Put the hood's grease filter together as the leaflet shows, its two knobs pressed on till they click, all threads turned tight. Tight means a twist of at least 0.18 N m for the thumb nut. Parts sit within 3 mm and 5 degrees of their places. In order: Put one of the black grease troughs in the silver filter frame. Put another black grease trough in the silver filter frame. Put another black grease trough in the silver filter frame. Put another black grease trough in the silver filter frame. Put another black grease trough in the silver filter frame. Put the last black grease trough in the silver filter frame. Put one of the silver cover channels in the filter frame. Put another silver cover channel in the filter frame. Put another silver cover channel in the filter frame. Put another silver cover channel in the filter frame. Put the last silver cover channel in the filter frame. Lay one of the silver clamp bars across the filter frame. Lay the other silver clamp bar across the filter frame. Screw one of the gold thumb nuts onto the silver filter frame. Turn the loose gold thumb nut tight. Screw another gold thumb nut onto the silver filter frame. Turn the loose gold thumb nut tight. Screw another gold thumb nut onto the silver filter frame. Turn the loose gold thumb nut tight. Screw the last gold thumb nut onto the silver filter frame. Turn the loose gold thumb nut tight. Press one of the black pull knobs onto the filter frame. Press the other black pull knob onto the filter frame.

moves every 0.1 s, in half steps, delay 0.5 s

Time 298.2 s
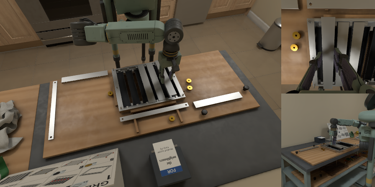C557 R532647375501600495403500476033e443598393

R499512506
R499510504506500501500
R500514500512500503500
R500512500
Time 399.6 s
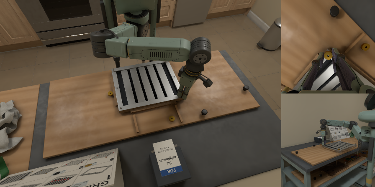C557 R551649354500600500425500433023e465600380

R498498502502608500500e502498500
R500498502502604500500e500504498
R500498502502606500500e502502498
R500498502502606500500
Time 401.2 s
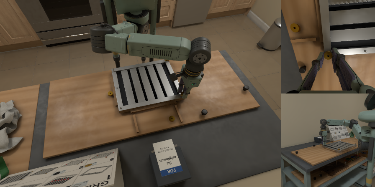C557 R551649354500600499466501594026e465600380

R500500500500396500500e501510496
R500500500500396500500
R500500500498396500500e500506498
R500502500500396500500e497494503
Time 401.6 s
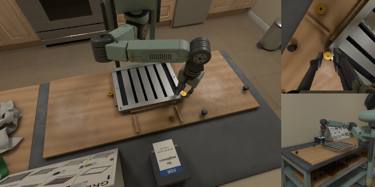C557 R551649354500600500415500552031e465605377

R500500500500398500500
R500500500500396500500e500500500
R500502500500396500500e500496502
R500500500498396500500
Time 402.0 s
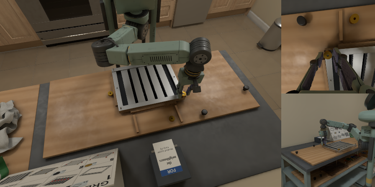C557 R551649354500600500406500467031e465609376

R500500500500396500500e498498502
R500500500500396500500e498496502
R500498500500394500500e500504498
R500500500500394500500e500500500
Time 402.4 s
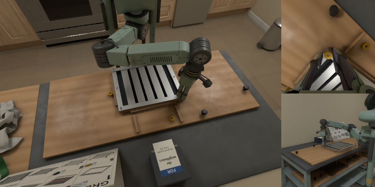C557 R551649354500600500447500415031e466609376

R500500500500396500500
R500500500500396500500e500496502
R500502500500394500500e497492503
R500500500498396500500
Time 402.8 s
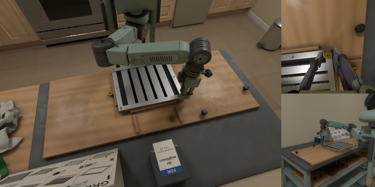C557 R551649354500600500531500405031e465609376

R500500500500394500500e500498500
R500500500500396500500e500496502
R500498500500408500484
R500502500500480500500
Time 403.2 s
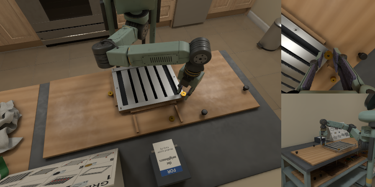C557 R551649354500600500584500446031e466609376

R500500498500560500500
R500500500500596500500
R500500500500602500500
R500500500500602500500
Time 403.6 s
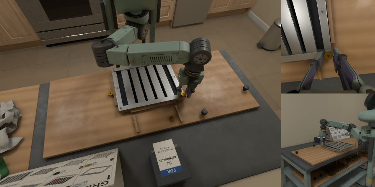C557 R551649355500600500596500529030e466610375

R500500500500602500500
R500500500500604500500e500478508
R500500500500602500500e502492502
R500500500500604500500e502492502
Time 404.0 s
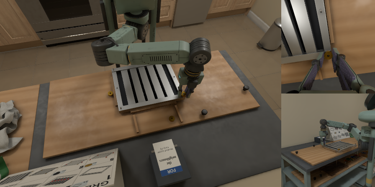C557 R551649354500600500600500498024e465607377

R500498498500602500500e502502498
R500498498502602500500
R500498498502600500500e500504498
R498498500500602500500e500500500
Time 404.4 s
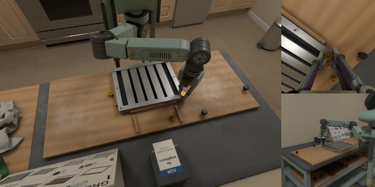C557 R551649355500600500571500430023e465601379

R498498500500604500500e500502500
R498498500500604500500e500500500
R498498500500602500500
R498498500500582500500e500502498
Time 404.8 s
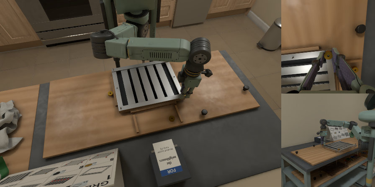C557 R551649355500600500494500400023e465601379

R498498500500564500500e501512494
R498498500502554500500
R498498500502552500500
R498498500500554500500e501490504
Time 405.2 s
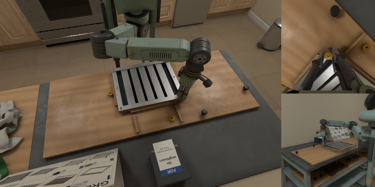C557 R551649354501600500426500433023e464600380

R498498500500554502500e501510496
R498498500500554500500
R498498500500552500500
R498498502502554500500e502492502
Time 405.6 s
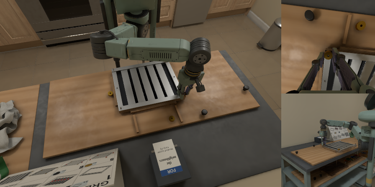C557 R551649354501600500403501475023e465600380

R498498502502552502500e502514492
R500498502500538500500
R500498502500526500500
R500500500500490500500
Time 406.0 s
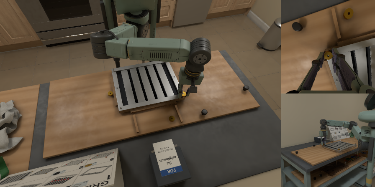C557 R551649354501600500401501515023e464600380

hold
hold
hold
hold
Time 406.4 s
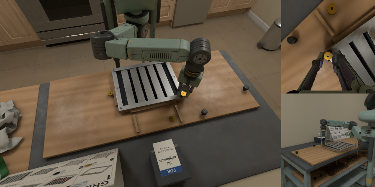C557 R551649354500600500411501545023e464601379

R500500502500518500500
R500500502500534500500
R500500500500528500500
hold
hold
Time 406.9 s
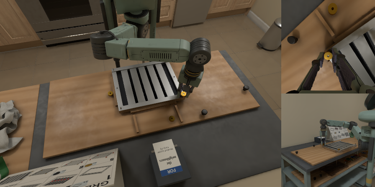C557 R551649354500600500408501540023e465602379

R500500500502504500511
R500498500
R500498500500502500500
hold
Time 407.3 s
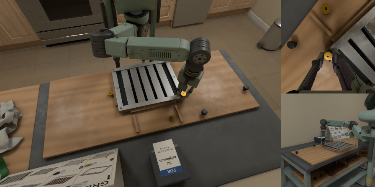C557 R551649354500600499415501553023e465600380

R500498500
R500488500
R498478498500494500500
R492474482500468500500
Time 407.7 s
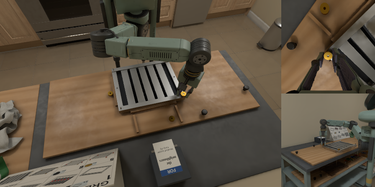C557 R551649354500600500416500555031e465600380

R481478465500438500500
R474490451500416500500
R471496445500404500500
R471500443500400500500
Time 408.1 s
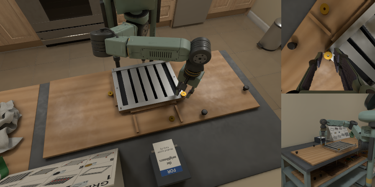C557 R551647354500600500416500554034e465599380

R471502445500398500500
R471502445498398500500e498508498
R471500445498402500500e502496500
R472498447498406502500
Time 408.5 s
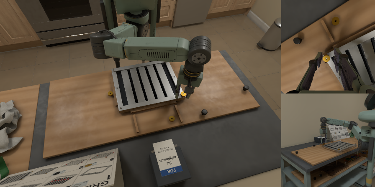C557 R547644346501600500400501509034e464604378

R475500454498418502500
R485502472498448500500
R494500491500478500500
hold
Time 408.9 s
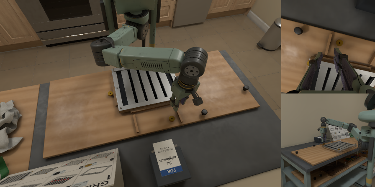C557 R540644334501600501421501439034e464607377

hold
hold
hold
R500516500e493494505
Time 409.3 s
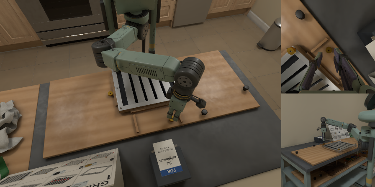C557 R536644326500600500460501408034e465609376

R500534500e488490508
R498544500e487502505
R500546500498500500500
R500540500
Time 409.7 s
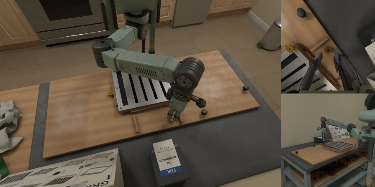C557 R536644326500600501461500408034e465609376

R500530500
hold
R500506500
R500500500
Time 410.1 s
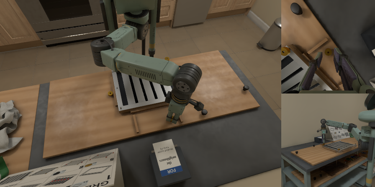C557 R536652326500600500460500408034e463610376

R500500500500500500481
hold
hold
hold
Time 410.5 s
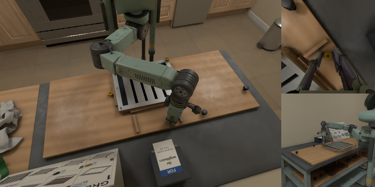C557 R536656326500600500460500408034e462611376

hold
hold
hold
hold
hold
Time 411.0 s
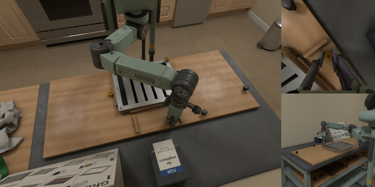C557 R536656326500600500460500408024e462612376

hold
R500476500500486500500
R496452501500470500500
R476440505500448500500
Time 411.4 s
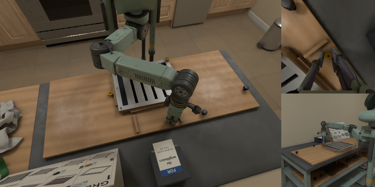C557 R536656326500600500460500408023e462612376

R451446508500430500500
R428466511500422500500e449492526
R411488516502420500500e432488539
R402500518502420502500e428500542
R398500517500418502500e426498548
